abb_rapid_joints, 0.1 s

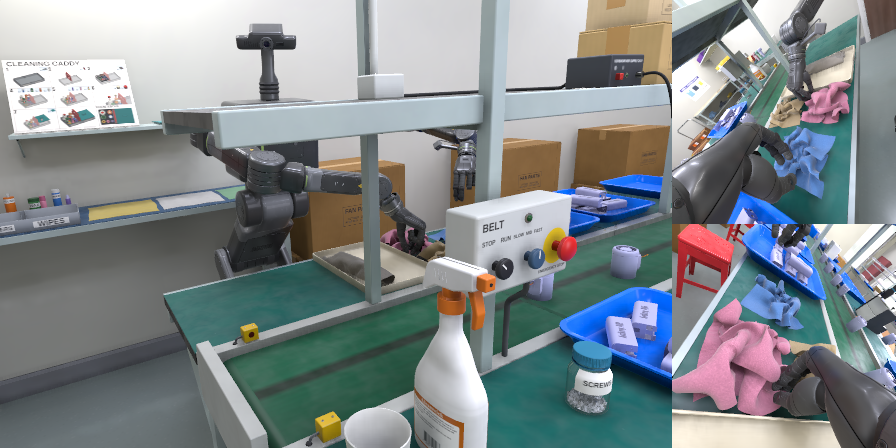R joints 77 -7 -93 60 75 -46 1, 488 202 16, -2 -5 -100, 37 93 -5, 0, tips 15 39 126, 25 51 126, 7 51 126, -9 40 58, -21 40 53. L joints 119 92 -126 89 -48 55 109, 413 478 120, 9 -11 -99, -64 76 -14, 18, tips 15 -30 124, 24 -63 125, 7 -64 125, -10 -40 66, -21 -39 59. Torso joints 245. Base. Camera 1482 -620 461, -83 49 -27, 51 86 -5
T_ROB_R: MoveAbsJ [76.9,-6.9,-93.2,60.0,74.8,-46.2,0.5], vmax, fine, tool0;
T_ROB_R: g_MoveTo 0.0;
T_ROB_R: Set_thumb [14.9,38.5,125.5];
T_ROB_R: Set_index [24.7,50.8,125.9];
T_ROB_R: Set_middle [7.0,50.7,126.1];
T_ROB_R: Set_ring [-9.4,39.9,58.5];
T_ROB_R: Set_little [-21.1,40.0,52.8];
T_ROB_L: MoveAbsJ [118.6,91.8,-125.8,88.9,-47.6,55.2,109.4], vmax, fine, tool0;
T_ROB_L: g_MoveTo 18.2;
T_ROB_L: Set_thumb [15.1,-30.4,124.1];
T_ROB_L: Set_index [23.7,-63.3,125.4];
T_ROB_L: Set_middle [6.6,-63.9,125.0];
T_ROB_L: Set_ring [-10.1,-40.3,65.9];
T_ROB_L: Set_little [-21.4,-39.1,59.2];
Set_torso [245.5];
Set_base [0.0,0.0,0.0];

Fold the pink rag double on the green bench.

T_ROB_R: MoveAbsJ [77.0,-6.9,-93.2,60.2,74.8,-46.4,0.6], vmax, fine, tool0;
T_ROB_R: Set_thumb [16.7,60.4,117.5];
T_ROB_R: Set_index [21.2,40.6,121.8];
T_ROB_R: Set_middle [5.5,41.3,121.4];
T_ROB_R: Set_ring [-10.2,42.2,56.0];
T_ROB_R: Set_little [-21.3,41.4,51.3];
T_ROB_L: Set_thumb [15.1,-30.5,124.1];
T_ROB_L: Set_index [23.5,-63.3,124.8];
T_ROB_L: Set_middle [6.1,-64.5,125.2];
T_ROB_L: Set_ring [-10.4,-40.7,65.9];
T_ROB_L: Set_little [-21.3,-39.8,58.9];
